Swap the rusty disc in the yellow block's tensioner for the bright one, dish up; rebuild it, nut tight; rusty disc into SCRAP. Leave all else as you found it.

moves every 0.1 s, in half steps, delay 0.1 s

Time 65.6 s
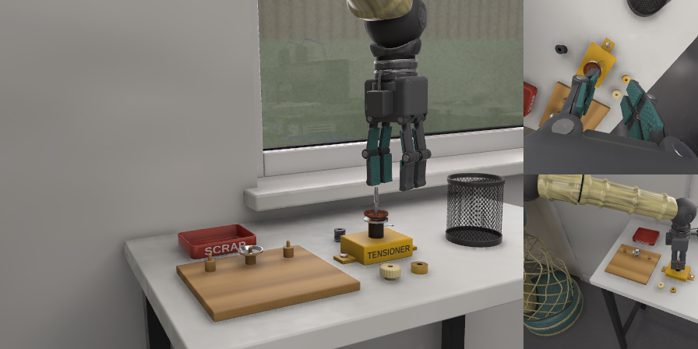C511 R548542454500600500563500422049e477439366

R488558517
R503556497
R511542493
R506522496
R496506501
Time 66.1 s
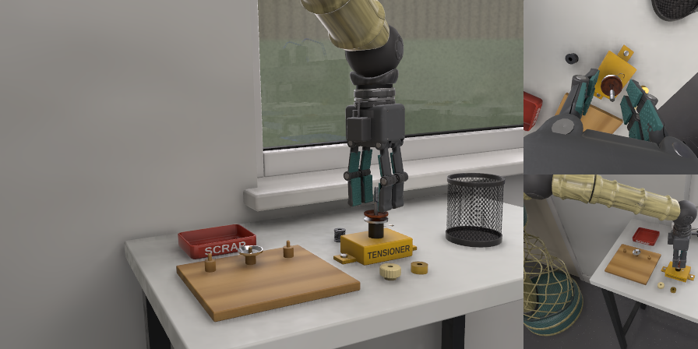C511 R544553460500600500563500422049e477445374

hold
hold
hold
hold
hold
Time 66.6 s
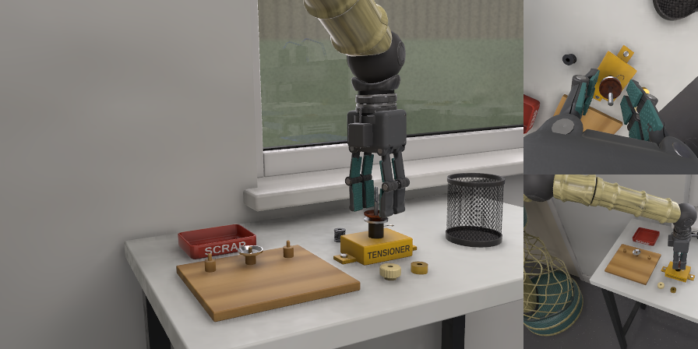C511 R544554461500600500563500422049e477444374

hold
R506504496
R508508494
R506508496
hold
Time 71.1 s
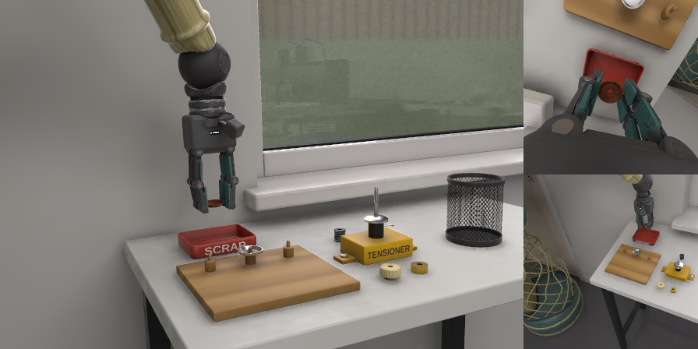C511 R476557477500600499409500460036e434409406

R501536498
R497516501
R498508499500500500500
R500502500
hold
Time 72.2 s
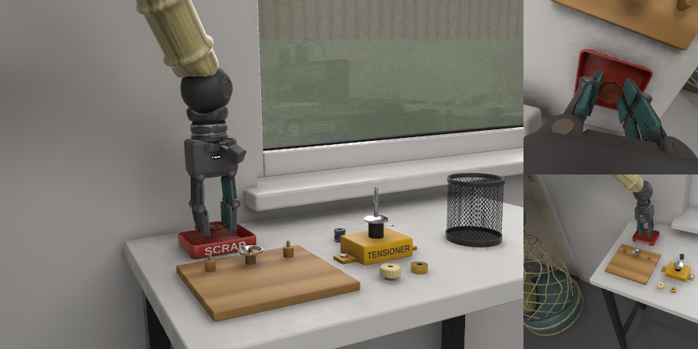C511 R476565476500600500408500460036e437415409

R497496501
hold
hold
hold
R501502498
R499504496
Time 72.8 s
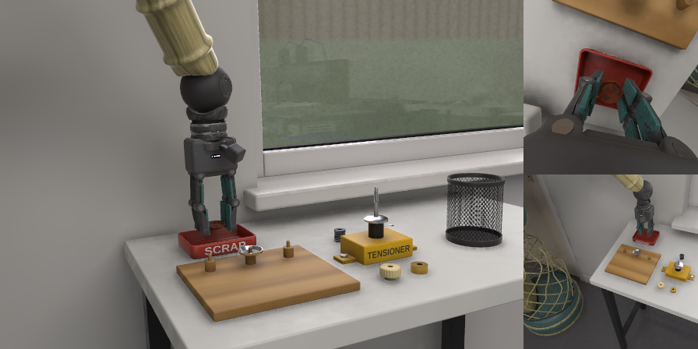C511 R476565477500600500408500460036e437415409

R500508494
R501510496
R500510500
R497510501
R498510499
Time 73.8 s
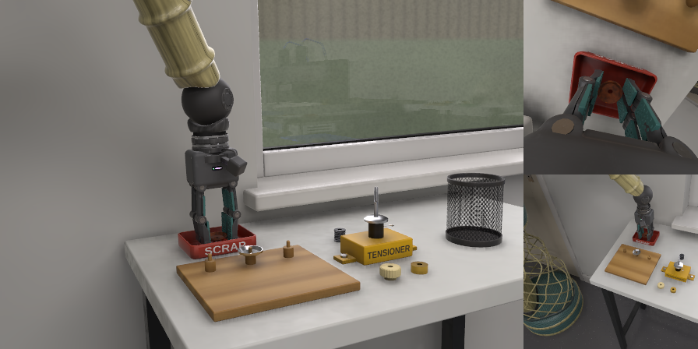C511 R477570476500600500408500460036e438418411

R498510499
R498510499
R500500500
hold
hold
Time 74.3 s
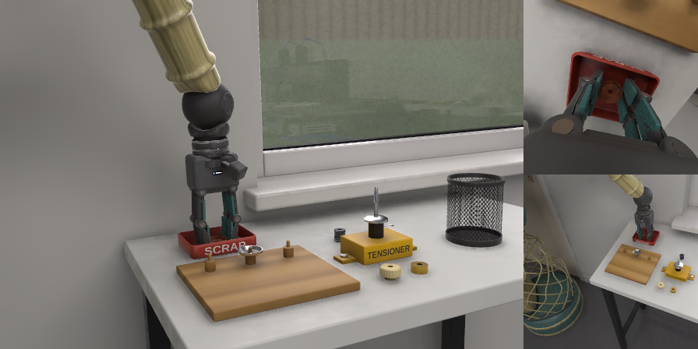C511 R477572476500600500408500460036e439419411

hold
hold
hold
R497500501500500500510
hold
R500500500500500500503
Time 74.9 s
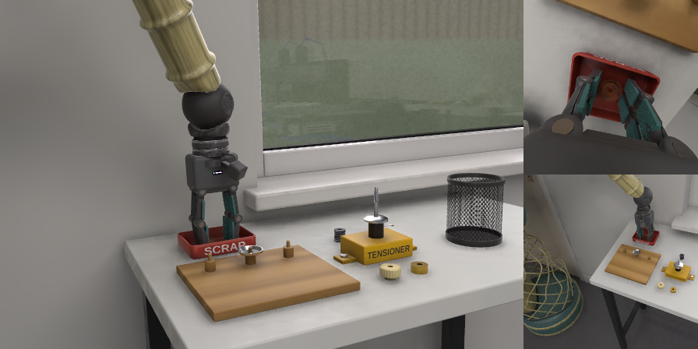C511 R476572476500600500408500460047e439419411

R500498500
hold
hold
R498492499
R498484499
R498478499
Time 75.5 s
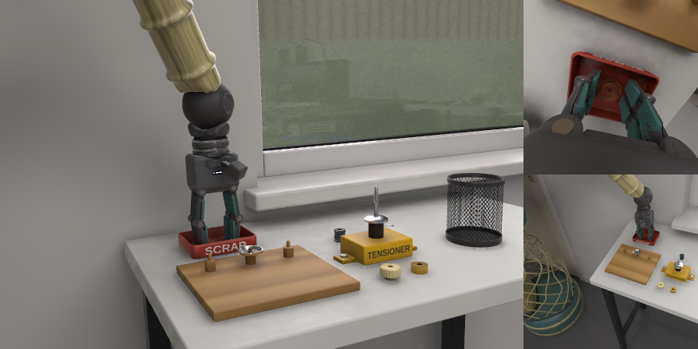C511 R477571476500600500408500460044e439419411

R500476500
R499474502
R500472500500494500505
R504472489498460499500
R510474476498426499500
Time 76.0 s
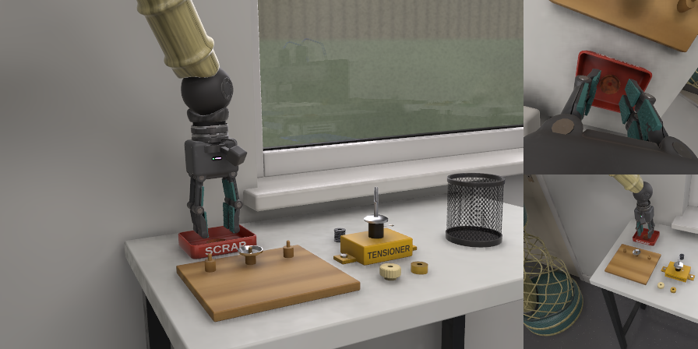C511 R477565476500600500409500458048e438415408

R521480457500410500500
R532486439499408502500
R536492428497408501500
R536496426498406499500
R533498429498406499500
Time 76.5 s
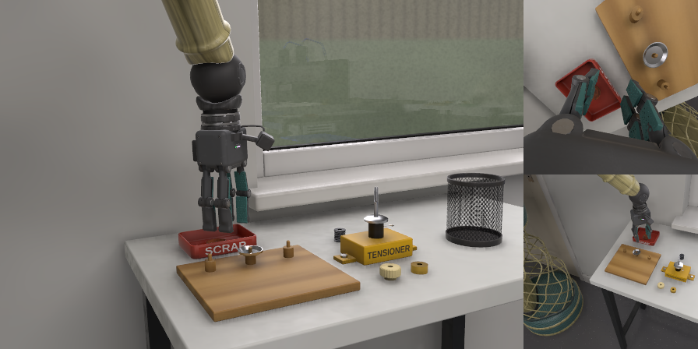C511 R483560463500600500466500406049e453414387

R532500433497408501500
R525502445499408502500
R518504462500412500500
R509504480498436499500
R503504491498466499500
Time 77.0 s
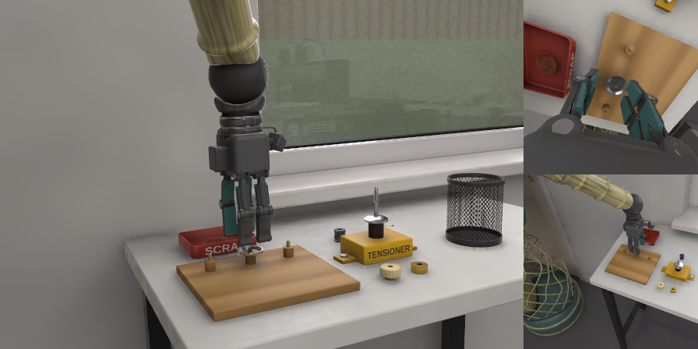C511 R491560448500600500543500410049e469420362

R499504497500486500500
R498502499
hold
hold
hold
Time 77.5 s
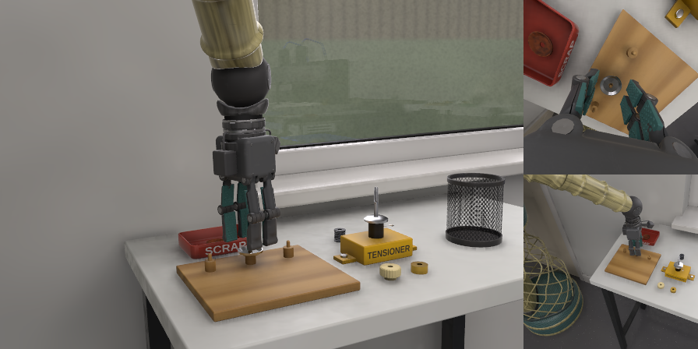C511 R492561446500600500563500422049e471423359

hold
hold
hold
hold
R498506499
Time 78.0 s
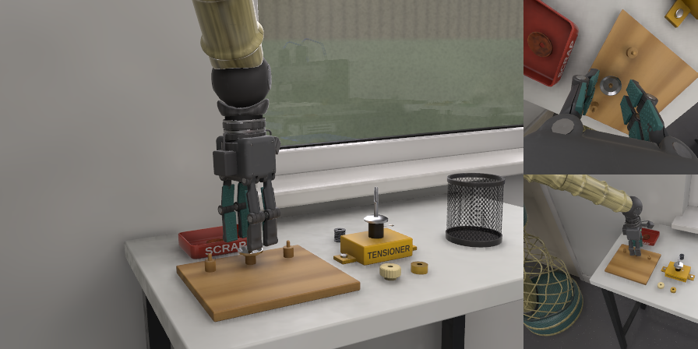C511 R492561446500600500563500422049e471423359

R498512499
R498514499
R498514499
R498514499
R498512499
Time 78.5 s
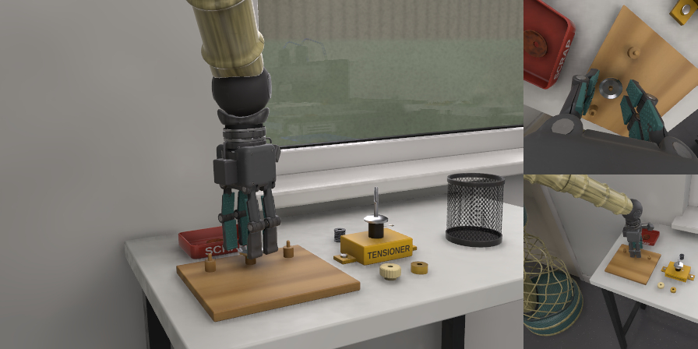C511 R492565446500600500563500422049e471424360

hold
hold
R500500500500500500485
hold
hold
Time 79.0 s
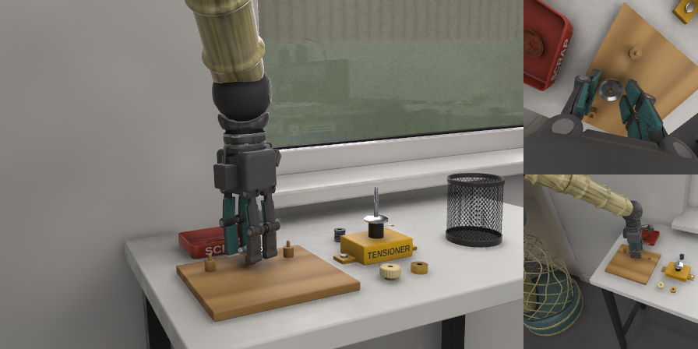C511 R492566446500600500563500422037e472425361

R497498501500500500495
hold
hold
hold
R500492500
R500486500
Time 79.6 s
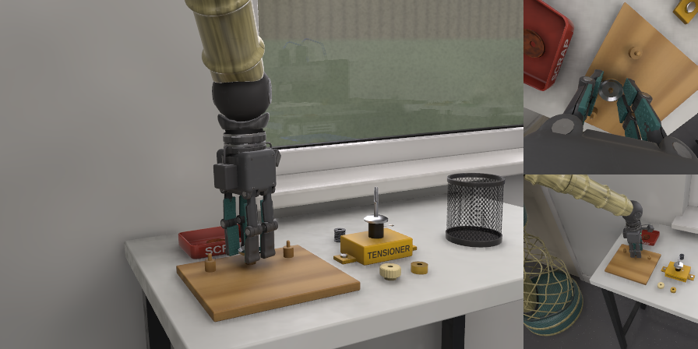C511 R492566446500600500563500422036e472425361

R498480499
R496476499
R497460501
R501442503
R511424504
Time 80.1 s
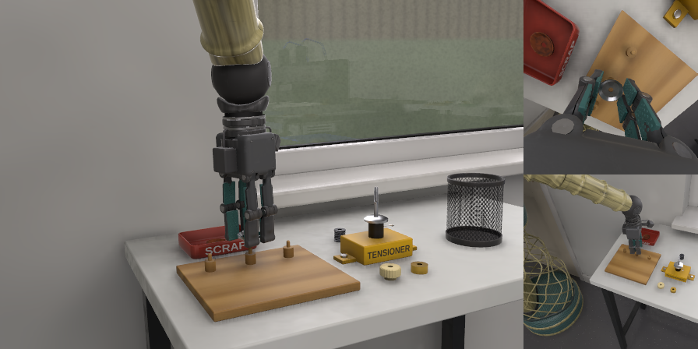C511 R492560446500600500563500422036e470422358

R527416507498502499500
R562436515
R593466524
R610488530
R612498531
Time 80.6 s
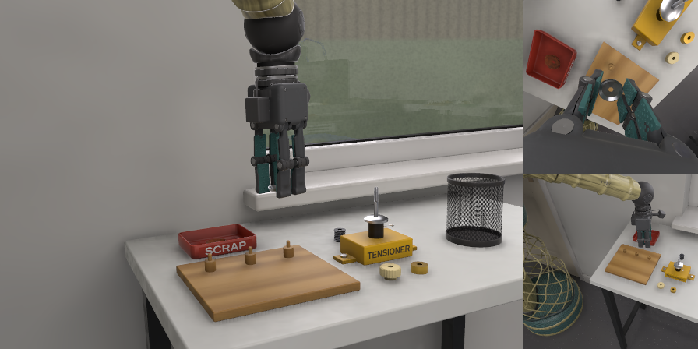C511 R508542450500600499562500422036e470420355

R610498530
R607496529
R601498527
R589500525
R562502515
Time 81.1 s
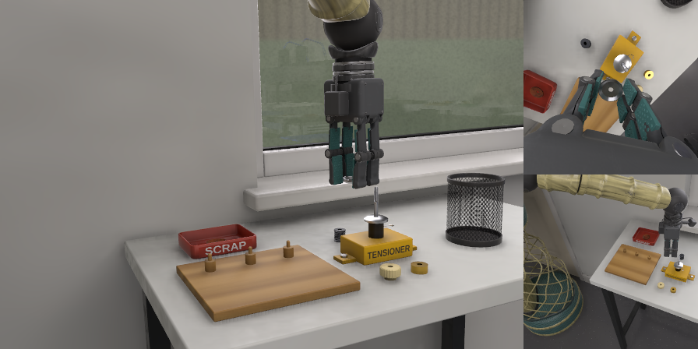C511 R537542458499600499562500422036e476435365

R535502510
R513504505
R501504503
hold
hold
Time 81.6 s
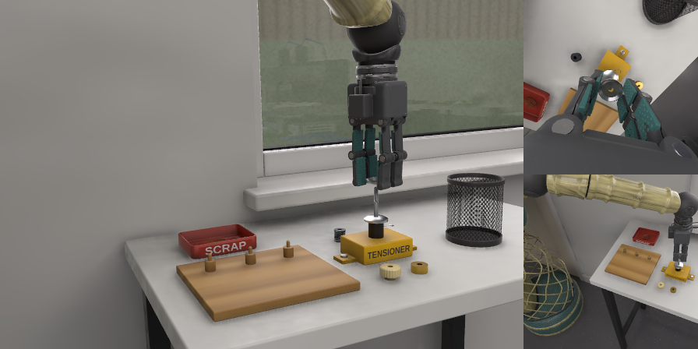C511 R544543460500600500562500422036e477441371

hold
hold
hold
hold
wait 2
R498504499
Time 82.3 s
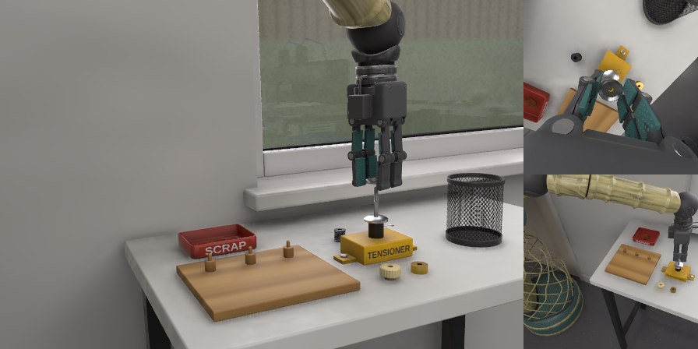C511 R544544460500600500562500422036e477441371

R497508501
R497510501
R498508499
R496514499
R500500500
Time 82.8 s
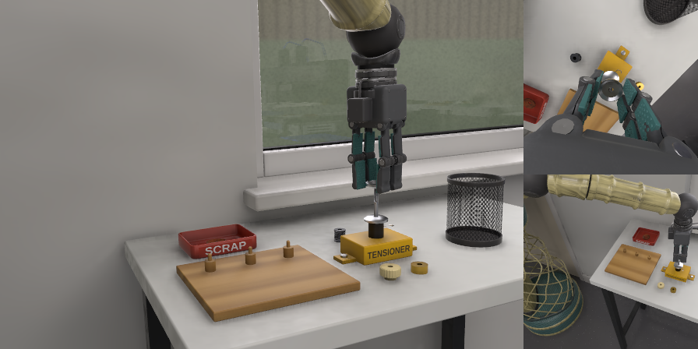C511 R544545460500600500562500422036e477442371

R498500499
hold
hold
hold
hold
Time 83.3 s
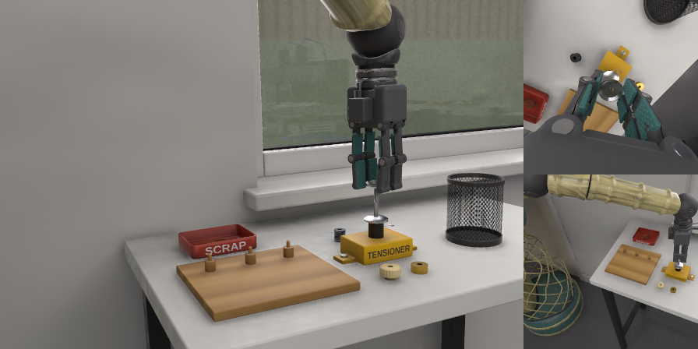C511 R544545460500600500562500422036e477442371

hold
hold
R498498499
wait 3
R497502501
R498508499
R498512499
R500514500
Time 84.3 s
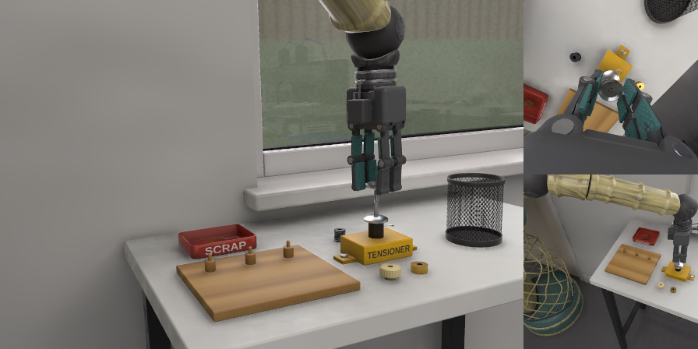C511 R544546460500600500562500422036e477442371

R499510502
R497508501
R497508501
R500510500
R500510500
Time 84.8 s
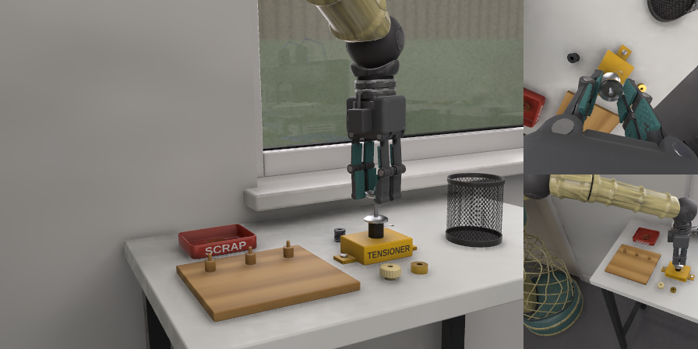C511 R544549460500600500562500422036e477443372

R500510500
R499510502
R499512502
R499514502
R500500500
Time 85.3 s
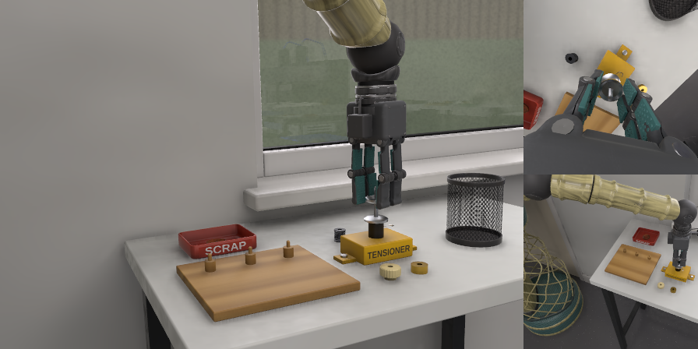C511 R544551460500600500562500422036e478445372

hold
hold
hold
hold
hold
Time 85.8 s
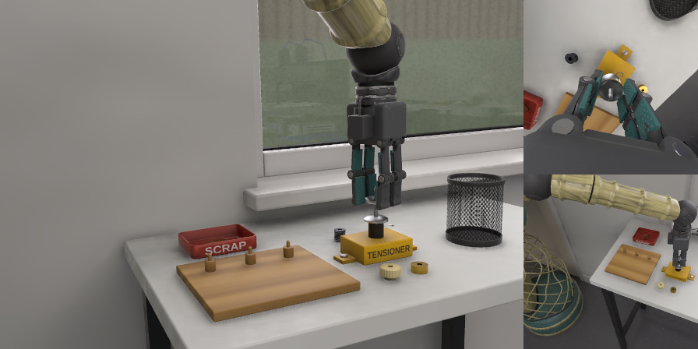C511 R544551460500600500562500422036e478445372

R497496501
hold
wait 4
R498502499
R498506499
R498512499
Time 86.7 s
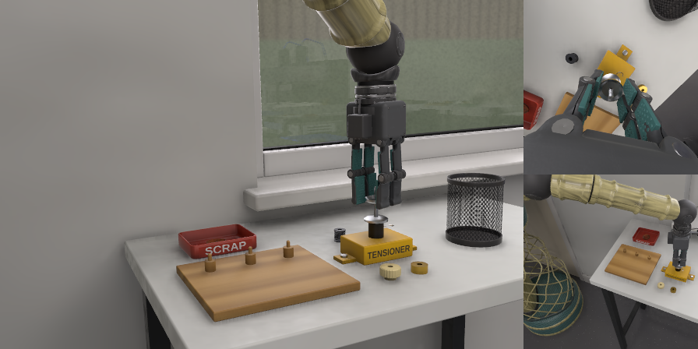C511 R544551460500600500562500422036e478444372

R498516499
R498500499
hold
hold
hold
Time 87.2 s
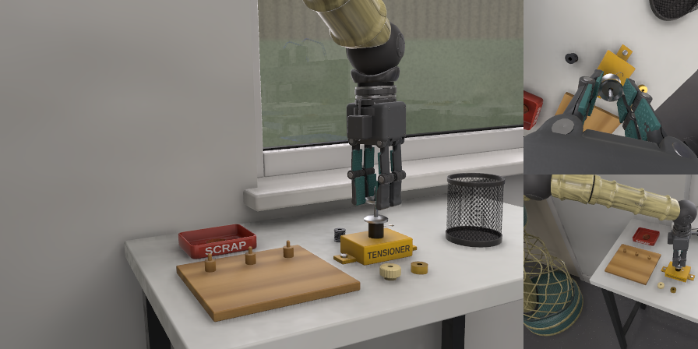C511 R544551460500600500562500422036e478444372

hold
hold
hold
R500504500
R497508501
R497510501
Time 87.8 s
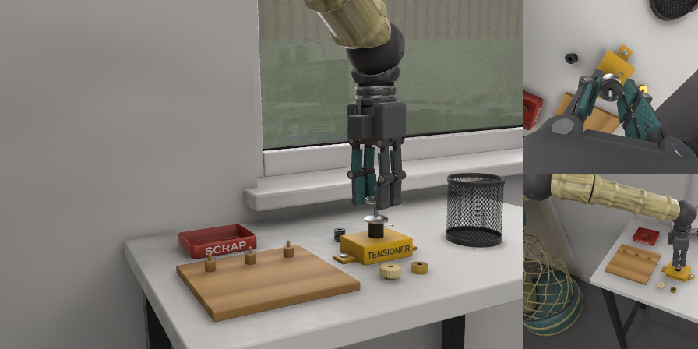C511 R544552460500600500562500422036e478444372

R499510502
R500508500
R500508500
R497510501
R497510501
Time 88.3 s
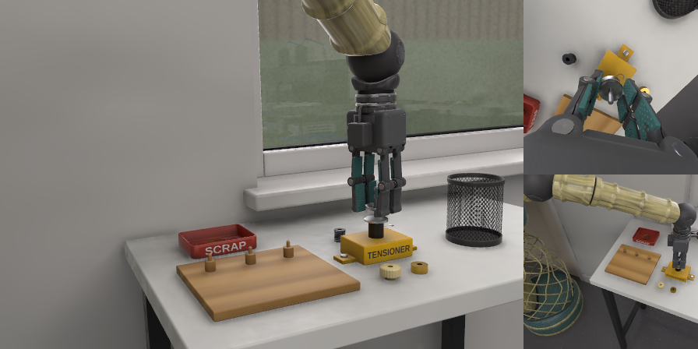C511 R544554460500600500562500422036e478446373

R500508500
R500506500
hold
hold
hold
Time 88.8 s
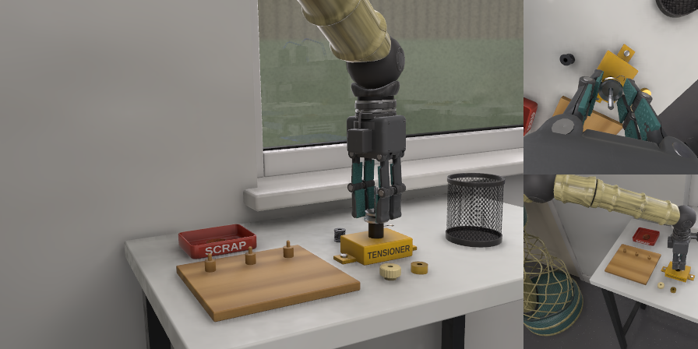C511 R544557460500600500562500422036e478447374

R497500501500498500510
hold
hold
hold
hold
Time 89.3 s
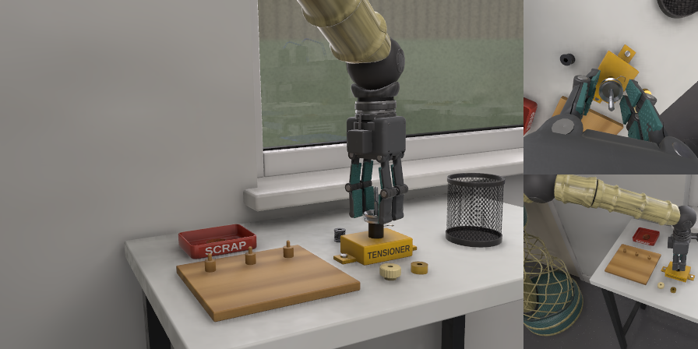C511 R544557460500600500563500422046e478447374

hold
R500482500501500498489
R500460500
R498432499
R500420494
R518444462
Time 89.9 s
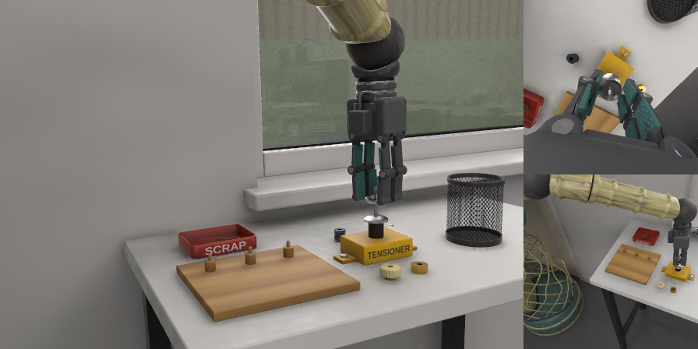C511 R544547460500600500563500422037e477443372

R539482425
R556518399497502501500
R556540407
R532544445
R503524484
